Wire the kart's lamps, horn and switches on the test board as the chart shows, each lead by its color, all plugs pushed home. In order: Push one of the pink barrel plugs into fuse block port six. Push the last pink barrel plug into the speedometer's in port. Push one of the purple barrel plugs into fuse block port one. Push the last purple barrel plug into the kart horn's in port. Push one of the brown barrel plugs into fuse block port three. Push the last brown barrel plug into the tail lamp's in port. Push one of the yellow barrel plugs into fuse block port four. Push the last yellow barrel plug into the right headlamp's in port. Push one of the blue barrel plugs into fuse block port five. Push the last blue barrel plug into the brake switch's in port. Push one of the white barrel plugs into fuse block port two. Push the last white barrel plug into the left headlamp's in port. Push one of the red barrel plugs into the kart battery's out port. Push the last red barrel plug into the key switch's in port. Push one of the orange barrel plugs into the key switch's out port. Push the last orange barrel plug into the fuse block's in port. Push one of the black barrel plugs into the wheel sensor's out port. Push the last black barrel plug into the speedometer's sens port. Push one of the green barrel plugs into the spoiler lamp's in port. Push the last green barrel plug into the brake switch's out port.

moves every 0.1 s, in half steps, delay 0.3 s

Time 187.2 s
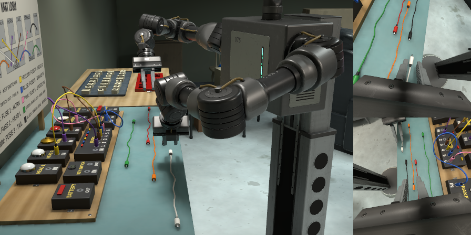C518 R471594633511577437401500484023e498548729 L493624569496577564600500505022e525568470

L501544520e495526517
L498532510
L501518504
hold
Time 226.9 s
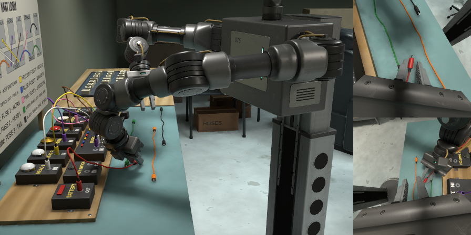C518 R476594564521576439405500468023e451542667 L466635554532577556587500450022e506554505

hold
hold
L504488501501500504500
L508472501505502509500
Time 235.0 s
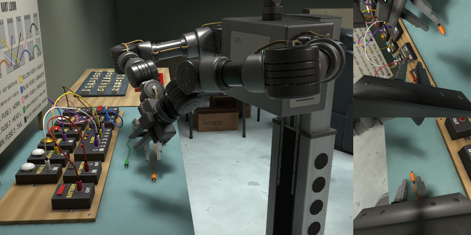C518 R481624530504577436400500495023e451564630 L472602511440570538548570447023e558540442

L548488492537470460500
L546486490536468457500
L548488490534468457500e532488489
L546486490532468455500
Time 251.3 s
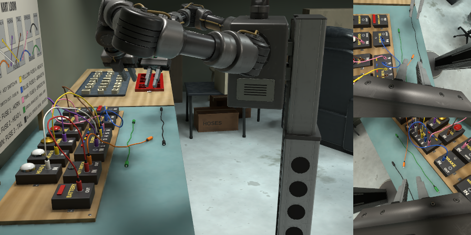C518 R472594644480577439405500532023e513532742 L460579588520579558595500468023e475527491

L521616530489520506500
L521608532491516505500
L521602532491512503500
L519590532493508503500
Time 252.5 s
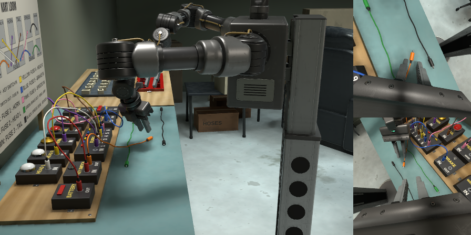C518 R472594644480577439405500532023e513532742 L469625602526587542585500448023e460547514

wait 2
L505508507
L510520516
L514536523
L514544525
L511542518
L506534511
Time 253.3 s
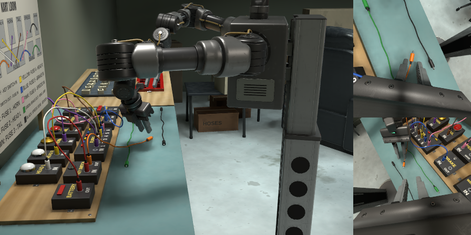C518 R472594644480577439405500532023e513532742 L471627604526587543585500448023e460550516

L503520505
hold
L500500500
L500498500500500500477
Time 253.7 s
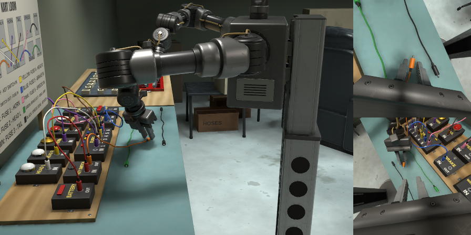C518 R472594644480577439405500532023e513532742 L472635607526587542585500448023e459555519

hold
L500500500
hold
hold
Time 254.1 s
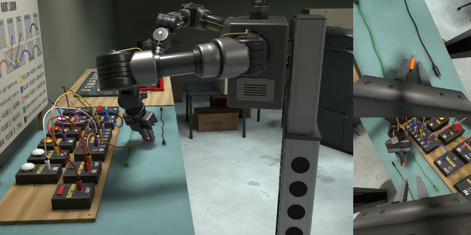C518 R472594644480577439405500532023e513532742 L473635607526587543585500448013e459555519

hold
L500486500502502502500
L500470500505504505500
L498442498511508510500
L495426493515512517500e513452462
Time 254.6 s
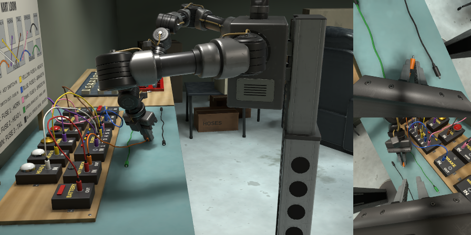C518 R472594644480577439405500532023e513532742 L473635607526587543585500447011e459555519

L491420482520520526500e519450444
L487430469525524535500
L483444459528528541500
L478456450527528547500
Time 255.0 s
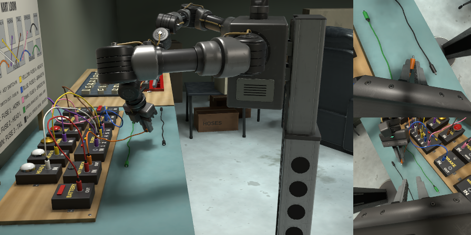C518 R472594644480577439405500532023e513532742 L472622606520585549580514441011e461547512

L475460445523528555500
L477462445519526558500
L477462445512524559500
L477462445508522560500
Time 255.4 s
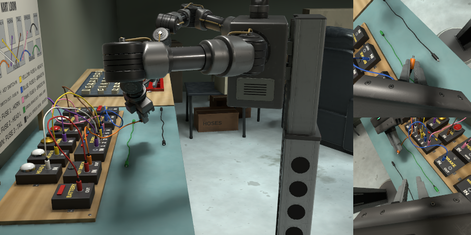C518 R472594644480577439405500532023e513532742 L467612597505579561558547434011e470545494

L475462443504520561500
L475466441498520562500
L472476437491518563500
L470486436487516563500
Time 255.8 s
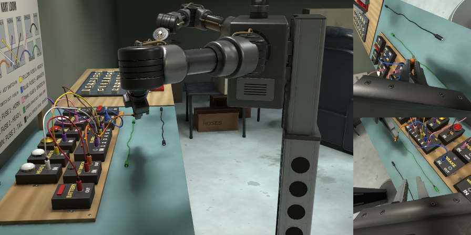C518 R472594644480577439405500532023e513532742 L463605586484573567524569431011e482546479

L470496434483512562500
L469500432480510561500
L471502430474510558500
L469502430468508558500
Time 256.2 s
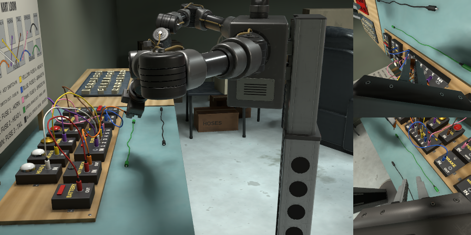C518 R472594644480577439405500532023e513532742 L457602574462566565487566426011e495548468

L469504430464508555500
L467506434463506553500
L458514448462504546500
L448522471463502540500
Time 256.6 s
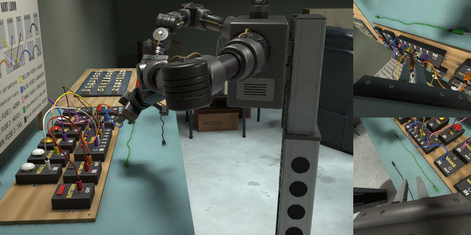C518 R472594644480577439405500532023e513532742 L451602561441559556462540417011e508551461

L440538498471500530500e456526521
L437550514478500521500e444534531
L450554520488500512500e449532528
L467550517493500507500
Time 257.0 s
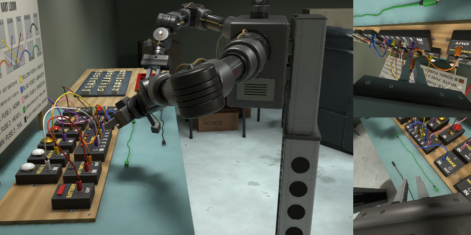C518 R472594644480577439405500532023e513532742 L442606554427553544453508412011e508555461

L482538509
L491524507
L495512503
hold
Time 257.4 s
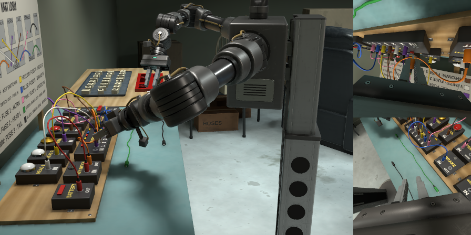C518 R472594644480577439405500532023e513532742 L434616557424551540453500412011e500561466

hold
hold
hold
hold
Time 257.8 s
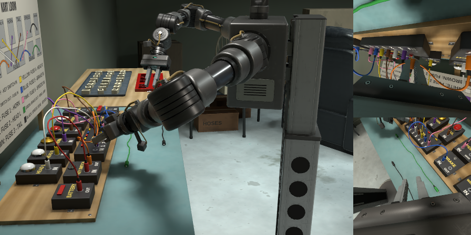C518 R472594644480577439405500532023e513532742 L433617557424551540453500412011e499562467

hold
L498502502
L494506501502502500500
L494510501
L498510500
L500514500
L500516500
L500520500
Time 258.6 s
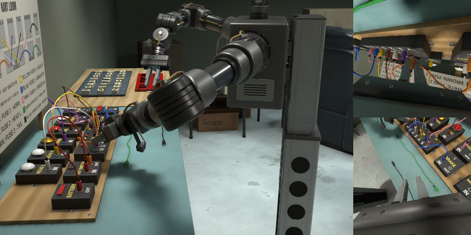C518 R472594644480577439405500532023e513532742 L432619557424550542452501412011e499563467

L502522500
L500526500
L500528500
L500528502
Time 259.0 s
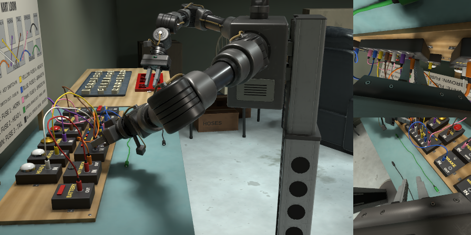C518 R472594644480577439405500532023e513532742 L432621557424550541452500412011e499565467

hold
hold
hold
L500520500
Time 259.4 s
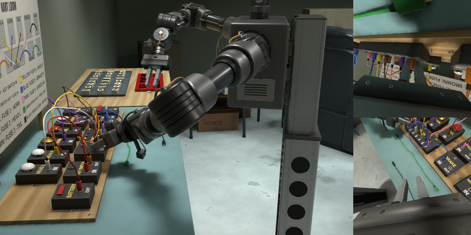C518 R472594644480577439405500532023e513532742 L432623557423548542453500412011e499566467

L500522500
hold
hold
L500522502
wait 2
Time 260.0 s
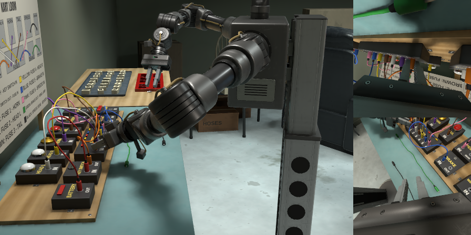C518 R472594644480577439405500532023e513532742 L432623557423548542453500412011e499566467

L500510502
L500500500
L500498500
hold
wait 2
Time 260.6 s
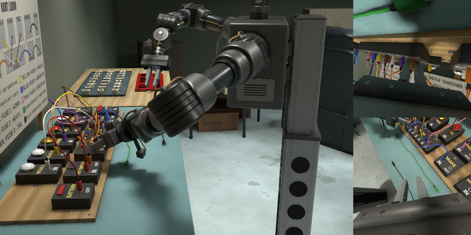C518 R471594644480577439405500532023e513532742 L432623557424550542452501412011e499565467

hold
L500498500500500500510
L500498500500500500507
hold
L502500500
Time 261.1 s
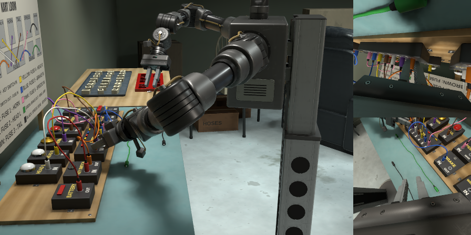C518 R472594644480577439405500532023e513532742 L432623557424550542452500412011e499565467

R501500506 L504498499
R503500519 L509492495
R509500542 L522480490
R515500567 L537466484502500498500
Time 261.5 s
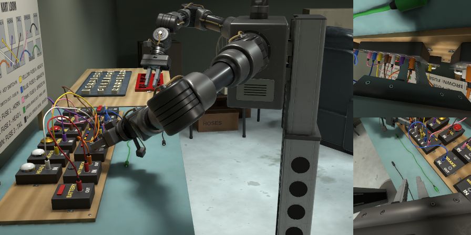C518 R472594644480577439405500532023e514532742 L432622557424550542452500412018e499565467

R519500590 L552452478507500495504
R521500607 L562442478514502490500
R522500613e594504558 L564442491523502482500
R521500615500502500500 L559450510533504473500
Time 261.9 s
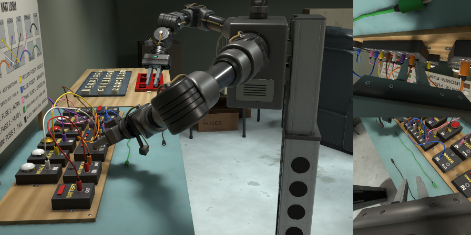C518 R473594653480577439405500532023e523534750 L437618555425551542452502412018e505561463

R520500611 L551464535539504464500
R520502613 L543476558542504456500
R519502615 L538484573541502450500
R519502615 L536488577540502446500
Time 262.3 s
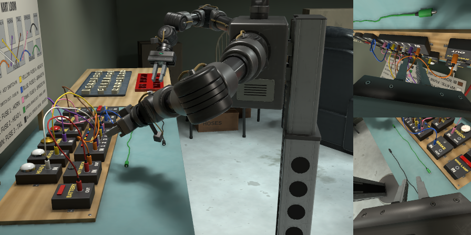C518 R478594675479577439405500532023e541536760 L449608554432552552452522415022e515554458

R520502613 L536488577536500445500e443492527
R520500611 L533488579532498444500e434490531
R520500609 L532490587526496443500e417488547
R519500603500502500500 L528498598522494443500
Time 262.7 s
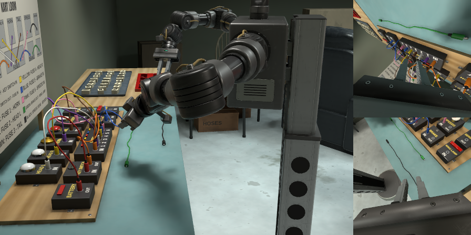C518 R482594697479577439405500532023e556538765 L457604567451556567465558426022e507553461

R514502584 L522502609517492446500
R510502561 L521504617513490445500
R505502533 L519504619511488449500
R502500514 L518506621509486447500e399486621
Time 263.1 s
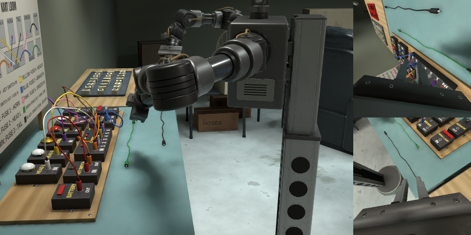C518 R486594717478576439406500533023e565540767 L463603585470559575493577437022e489552473

Re498492500 L518506621507482448500e406486626
L518504621502480450500
L518504623502478450500
L516506620500476451500
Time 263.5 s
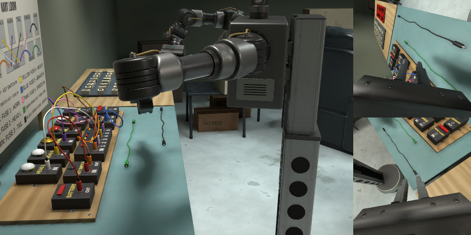C518 R487594723478576439406500533023e566540767 L466604605484561578521579442022e474552489

L517506618500472453500
L515504618497470455500e463488638
L514504620497468455500e473488637
L513504618497466457500
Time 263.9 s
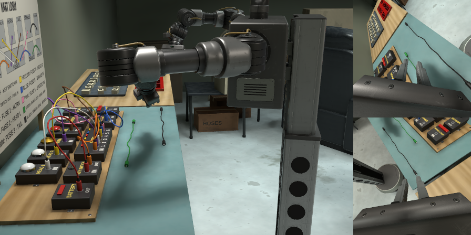C518 R487594723479577439406500533023e566539767 L470605631495564576558564450022e458550521

L514504620497464459500
L515506618496462461500
L513506618496462463500
L513506618496460463500e519508627
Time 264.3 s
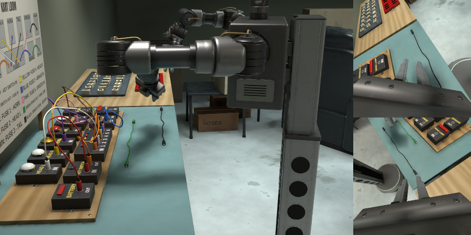C518 R487594723479577439406500533023e566539767 L473606655498567574583542464022e455549547

L511508615496460465500e528504624
L512510611497462467500
L512524597498468473500
L511540579499476482500
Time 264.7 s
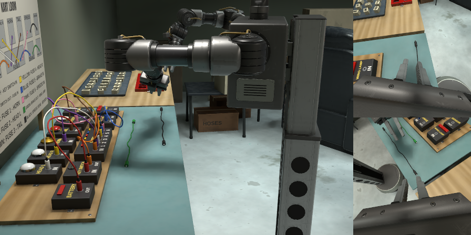C518 R487594723479577439406500533023e566539767 L476608678497570571598518487022e459551572

L508556558500486490500
L507564544499492496500
L506560527e520538528
L505544517e515524521
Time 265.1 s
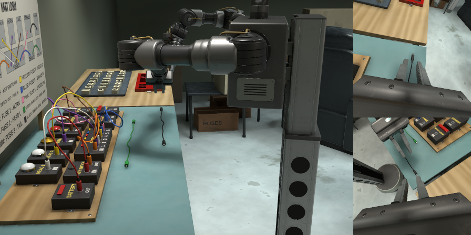C518 R487594723479577439406500533023e566539767 L479613696495572569600501506022e466557589

L503526509
hold
hold
hold
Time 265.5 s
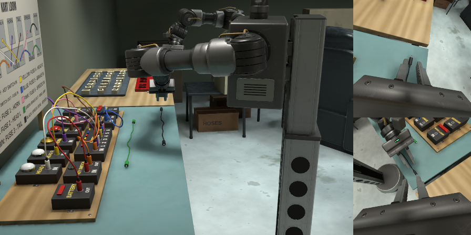C518 R487594723479577439406500533023e566539767 L480624702495572569600500508022e469562594

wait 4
L499510506
L498522512502502500500
L497540520
L496546522502502500500
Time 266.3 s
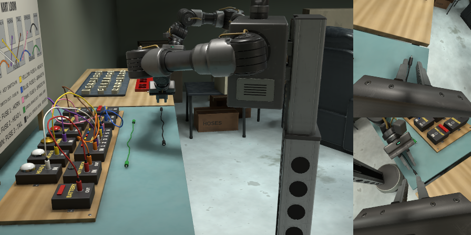C518 R487594723479577439406500533023e566539767 L480624702494572569600500508022e469563594

L497544518
L498534510
hold
L500506500
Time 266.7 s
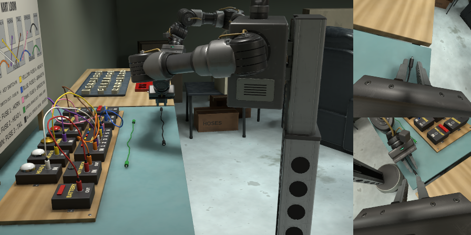C518 R487594723479577439406500533023e566539767 L479632705495572570600500507022e472569597

hold
L500500498500500500477
hold
hold
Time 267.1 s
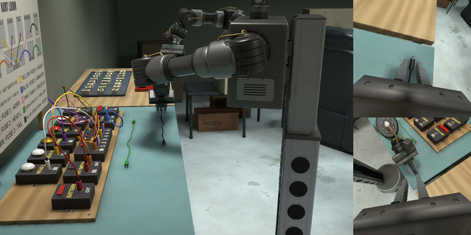C518 R487594723479577439406500533023e566539767 L479635706495572570600500507022e473570598

hold
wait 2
L500486500500502502500
L498470500499504506500
L496442497498510512500e488450498
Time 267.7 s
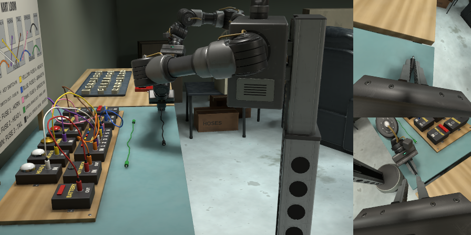C518 R487594723479577439406500533023e566539767 L479635706495572570600500507011e473570598

L491424490499514520500e484432497
L483420481497522530500e480418488
L473432469493528539500
L461446457492532547500
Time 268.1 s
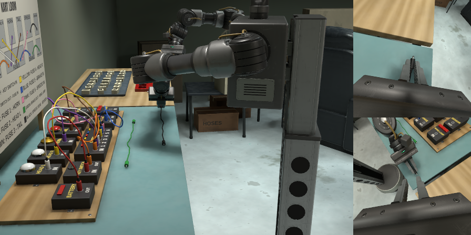C518 R487594723479577439406500533023e566539767 L479628706494572570600506502011e471562597

L454456450491536551500
L452464445489536553500
L452462445487538553500
L452462445483538554500e491424466
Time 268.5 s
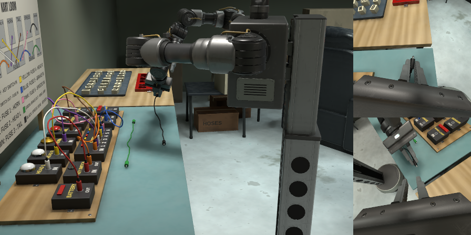C518 R487594723479576439406500533023e566539767 L473615700487572569593532484011e467548592

L452462445481536552500e497424471
L452462445481536552500e499426469
L450464445481536552500e500434465
L448466447479538551500e503438470
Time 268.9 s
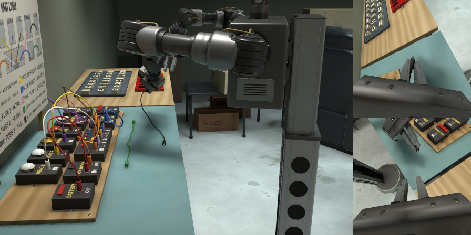C518 R487594723479577439406500533023e566539767 L463608689479572567569559458011e465534585

L444472446475536551500
L444476448474536548500
L442478448472536548500
L440478447472536548500
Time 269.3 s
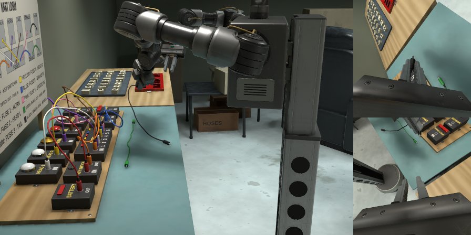C518 R487594723479577439406500533023e566539767 L454601679470571564533570437011e465522579

L440478447470536546500
L440478447468536545500e513456482
L440478447466536545500e514456486
L440478449464536543500e508470479
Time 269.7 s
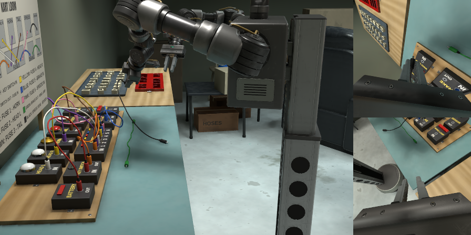C518 R487594723479577439406500533023e566539767 L442597669462571559494562421011e466514574

L440480449465536541500e499486471
L438488457465534539500e490504472
L434496469468530535500e489514484
L431516499475524526500e483542505
